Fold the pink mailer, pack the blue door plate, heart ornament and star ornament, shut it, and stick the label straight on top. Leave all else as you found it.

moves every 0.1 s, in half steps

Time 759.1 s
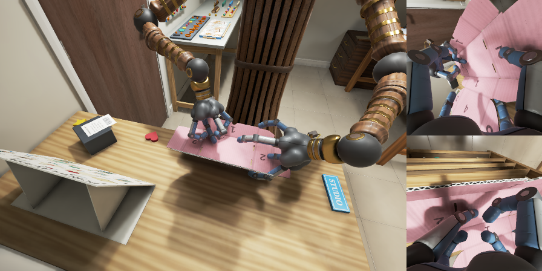C547 R512645380524588460545453424014t500501677i535500632m500534632r466500632e435567492 L550628356439562550575565510155t500587679i588500679m500413679r411501679e662575398

L504496525478504500500
L503498523479506499500r502499500
L505500522482510505500r503499500
L506498517483514511500
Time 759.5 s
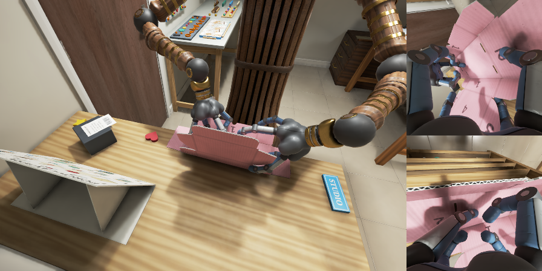C547 R512645380524588460545453424013t500501677i535500632m500534632r466500632e435567492 L550628360440568542574567496155t500587679i588500679m500413679r409502679e669579402

Rt500479510 L506496517485518514500r505498500
L506494517486520516500e508506507
Rt500478510 L504496512490514512500r505497500
L502498504496506505500r505497500
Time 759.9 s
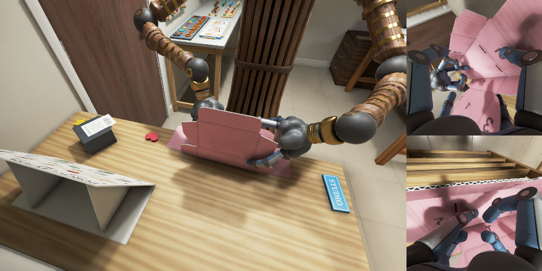C547 R512645380524588460545453424013t500502678i535500632m500534632r466500632e435567492 L552628363438566542566573482155t500587679i588500679m500413679r411501678e672581405

hold
Rt500477510 Lr504498501
hold
Rt500476510
L501500502501502502500
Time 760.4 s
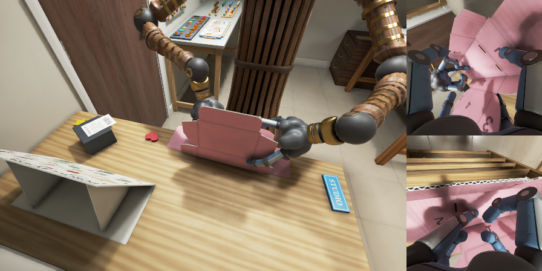C547 R512645380524588460545453424013t500502678i535500632m500534632r466500632e435567492 L552628363438566542565573481155t500588679i588500679m500413679r413499679e671581405

L500500500
L501500497503502501500
L504504498503502501500
L505510497
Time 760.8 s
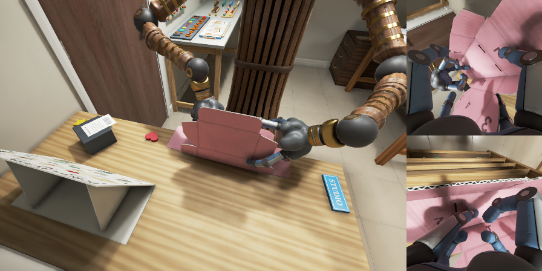C547 R512645380524588460545453424013t500501678i535500632m500534632r466500632e435567492 L552628362438565544564574481154t500587679i588500679m500413679r413498679e670580404

L506516499501502502500r502501501
R500506504 L504518500
R501498506 L503516501t500507500r502502501
R502480508503502501500 L498514501502500504500t500511499r502502500
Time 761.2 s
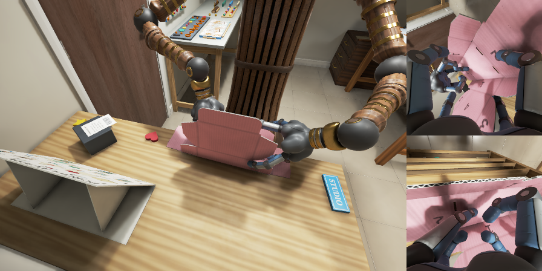C547 R512644380524589460545453424017t500498680i535500632m500534632r466500632e435566492 L553630362439565544565574481146t500578679i588500679m500413679r413498679e670581404

R504462512 Lt500514499r502502500
R515452526497508499500t500483506 L497510504t500517499r502502500
R532446542494516496500t500504499 Lt500519499r502502500
R545450558491518496500t500519493 Lt500521499
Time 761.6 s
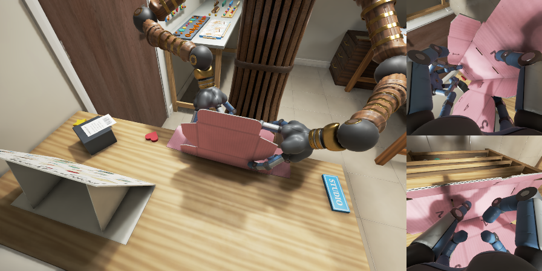C547 R516634385522587457539452422037t500478688i535500632m500534632r466500632e434567496 L553630361439565545565574482146t500578679i588500679m500413679r412500679e670581404

R552458563491520496500t500518493 Lt500522498
R558478569491522496500t500512495 Lt500523498
R564494573492524497500t500506497e539562541 Lt500525497
R565500570495524498500e547564530 Lt500526497r502500500
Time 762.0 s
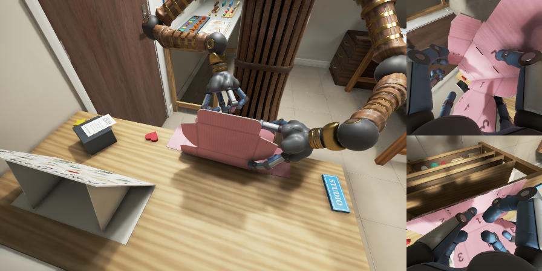C547 R527629400517583447525445420017t500498680i535500632m500534632r466500632e440579507 L553629362439565545565574482148t500580679i588500679m500413679r412501679e670580404

R563502562495524498500e554566522 Lt500527497
R558522540496524500500e560566508 Lt500528496
R555544515498522501500 Lt500530496r503499500
R548558498498520501500 Lt500530495
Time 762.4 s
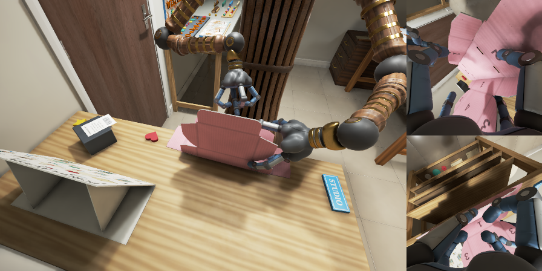C547 R538631408508581443512442419015t500500679i535500632m500534632r466500632e453593510 L553629362439565545565574482149t500581679i588500679m500413679r412502679e670580404

R544558489497516499500 Lt500532495r503498500
R531544473495510498500 Lt500533494
R518526455491504500500 Lt500534493r503497500
R506506454494498501500 Lt500535493
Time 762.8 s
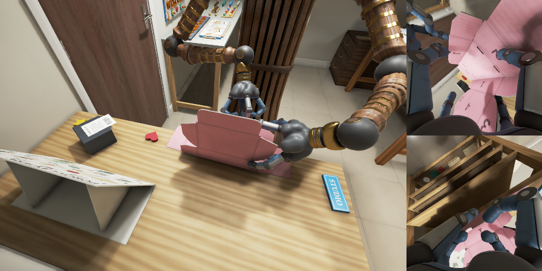C547 R546643402502579439503439421015t500500679i535500632m500534632r466500632e463601508 L553629362438565545565574482150t500582679i588500679m500413679r412501679e670580404

R497490463496492500500 Lt500535492
R493478472497488499500 Lt500536492
R493476477497486499500 Lt500537492
R490478476500484500500 Lt500538491
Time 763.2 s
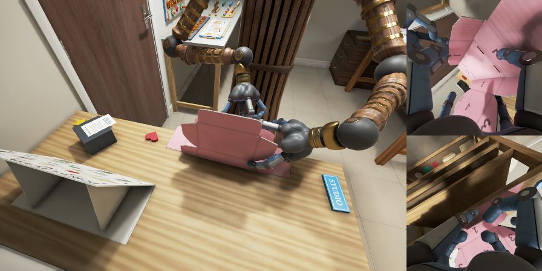C547 R545639396507578437508437423015t500500679i535500632m500534632r466499631e461599504 L553629362438565545565574482151t500583679i588500679m500413679r412500679e670580404

R490480476500482500500r499501501
R493484477499482498500r499501502 Lt500539490
R491486478499484498500r500500501 Lt500539490
R491488478500484500500t500501499 Lt500519498i497500500m500502500r505499500
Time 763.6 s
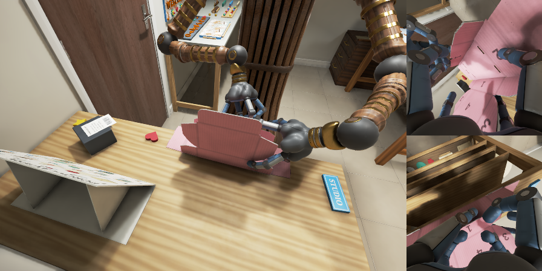C547 R544636391514578439517437424016t500498680i535500632m500534632r466500633e455593501 L552629362438565545565574482152t500584679i588500679m500413679r412500679e670580404

R492490475500486500500 Lt500504501i492500501m500508501r509500501
R494492480500488500500t500503498 L502520504496498500500t500498501i487500501m500512501r514500501
R496494488500492500500t500504498 L496518506487496496500t500502500i492500500m500507500r510501501
R498496496t500504498 L490516512480492492500t500504500m500504500
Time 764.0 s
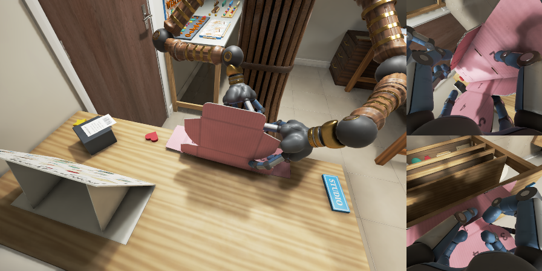C547 R543635387519578441524438426017t500498680i535500632m500534632r466500632e451588497 L553631361440569540568571480134t500575679i577500680m500422680r420499679e671581405

Rt500504498 L488516517478490489500t500505500m500501499r505501500
Rt500505497 L486516516478490489500t500505500i499500500m500501499e515500508
L488518513479490490500i499501500
L489518510481490489500t500505500
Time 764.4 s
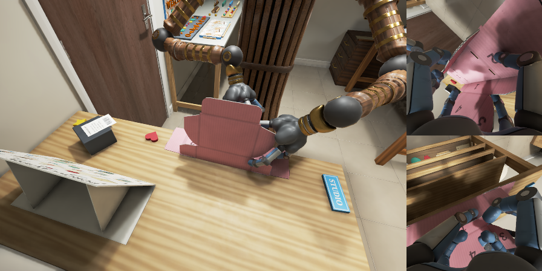C547 R542634387520578441524438426014t500501678i535500632m500534632r466500632e451588497 L551633363444579524575561475129t500572679i580499679m500424679r422499679e676581406

L489514510483492488500
R500500504 L491512509488496490500m500499500r502501500
R503502510t500501500 Li498500500
R498500519500494500500
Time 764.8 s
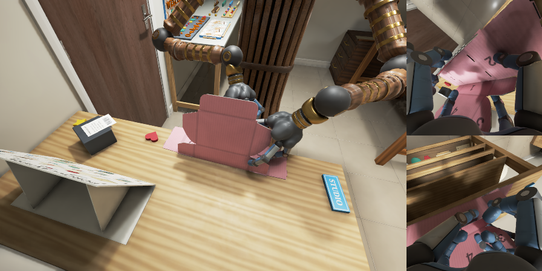C547 R543635388520578441524437426012t500502677i535500632m500534632r466500632e451588498 L550634363447584515579555473128t500571678i579500679m500423679r422499679e676581407

R491498527501486502500t500499501 L498508505499500498500i498500500m500499500
R474494533503478501500t500498501 Lt500509500r501501500
R461492538505472502500t500498501
R450488539505468502500
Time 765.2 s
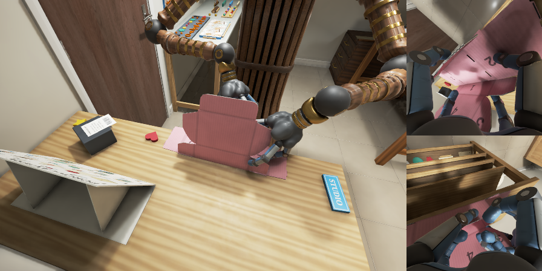C547 R538634395527579445536439429014t500501678i535500632m500534632r466500632e441578502 L550634363447584515579555473128t500571678i581500678m500423679r422499679e677581407

R447484538505468502500 Lm500499500
R436482533510476502500t500499500
R425478525519488502500
R414472517524496503500
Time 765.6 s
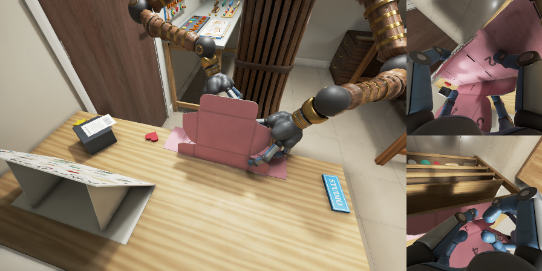C547 R525630402534583457548445432015t500500678i535500632m500534632r466500632e427556504 L550634363447583514579555473129t500571678i581500678m500422679r422499679e677581407

R408468513525500505500
R403468513527502504500
R401468512527504504500
R402474505525504505500e485418488
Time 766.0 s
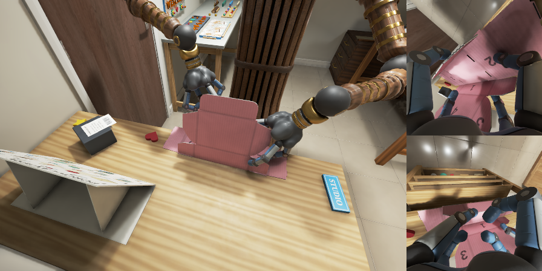C547 R504624405531591473549460422015t500500678i535500632m500534632r466500632e420534504 L550634363447584515579555473129t500571678i581500678m500422679r422499679e677581407

R407484498524504508500e490432480
R411496485521504510500e498454470
R412506473517506512500e503472462
R414514463514506513500e506478454
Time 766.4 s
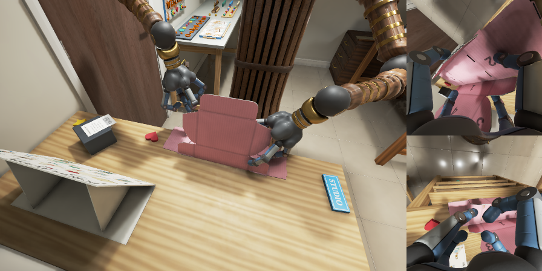C547 R483623403524596486548476416015t500500678i535500632m500534632r466500632e419523500 L550634363447584514579555473129t500571678i581500678m500422679r422499679e677581407

R414518459514506515500
R416522453514506515500
R418524450513506516500
R445516467508504512500
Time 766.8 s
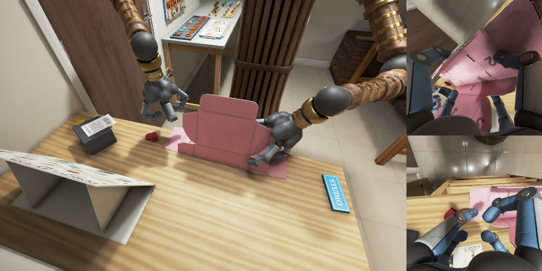C547 R466627395516599494546488412015t500500678i535500632m500534632r466500632e421522489 L550634363447584514579555473129t500571678i581500678m500422679r422499679e677581407

R480504488
R500498500
hold
hold
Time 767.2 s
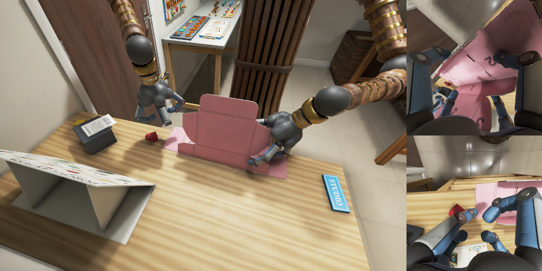C547 R461629392512599497546492411015t500500678i535500632m500534632r466500632e422522487 L550634363447584514579555473129t500571678i582500678m500422679r422499679e677581407

hold
L499504503498500496500t500510501i496500500
L499502503499500494500i498500500m500498500r499501500
L499500503t500511501i500500501m500496500r497501500
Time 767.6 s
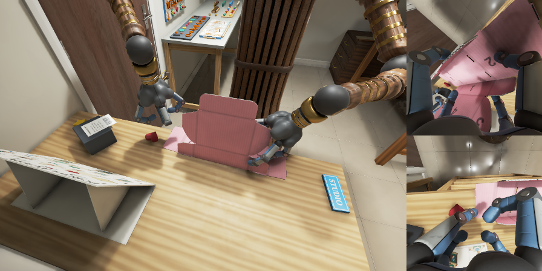C547 R461629391512599497546492411015t500500678i535500632m500534632r466500632e422522487 L550634363448584514580554474132t500573679i582500678m500421679r421499679e677580406

L499498503497500495500i501500500m500496500r496501500
L501496502497500495500t500511500m500497500
L503496501497502495500t500511500
L503496501497502495500t500510500i497501501
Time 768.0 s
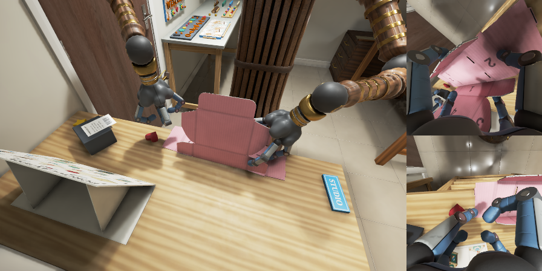C547 R461629392512599497546491411015t500500678i535500632m500534632r466500632e422521487 L550633363451586514581551472142t500580679i586499678m500418679r417500679e676579405

L504496503i496501501
L505498504t500508499i495501501
L504498507i495501500
L505500509499500498500i495501500
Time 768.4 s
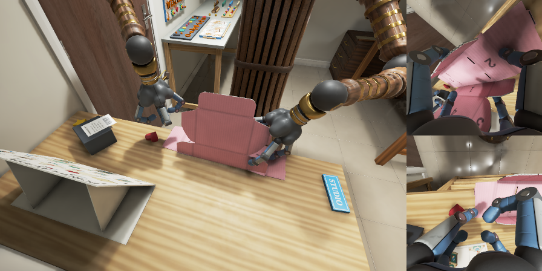C547 R461629391512599497546491411015t500500678i535500632m500534632r466500632e422521487 L550633364451586513582550472147t500585679i584500679m500418679r416500679e676579405

L505500509i495501500r501500500
L505500509t500502500
L504500507r502500500
Li496500500
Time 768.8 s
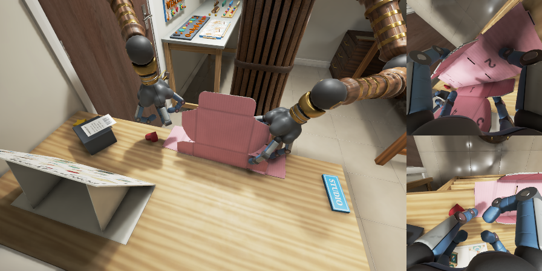C547 R461629391512599497546491411015t500500678i535500632m500534632r466500632e422521487 L551633366452587513582550473147t500585679i583500679m500418679r416500679e677579405

L503504501t500501500r503500500
L503506501i496500500
L501508502t500501500
L501510502i496501500r503501500
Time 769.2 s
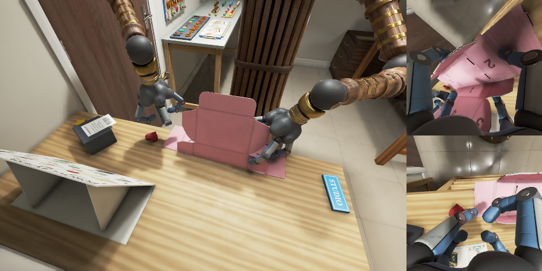C547 R461629392512599497546491411015t500500678i535500632m500534632r466500632e422521487 L551634365452587513582549473145t500583678i583500679m500418679r416499679e677579405

L501512502
L499512503r503501500
Lt500504501
Lt500505501r503502500
Lt500506501
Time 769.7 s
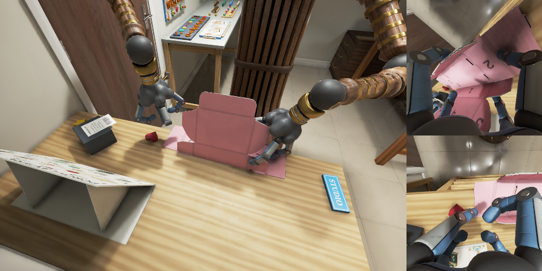C547 R461629392512599497546491411015t500500678i535500632m500534632r466500632e422522487 L551634365453588512583548473142t500580679i582500679m500418679r417499679e676579405

R503500501497500499500 Lr503502500
R512506496490494494500 Lt500507500
R521514492482486487500e496530527 Lt500508500
R523518493478482482500e497546538
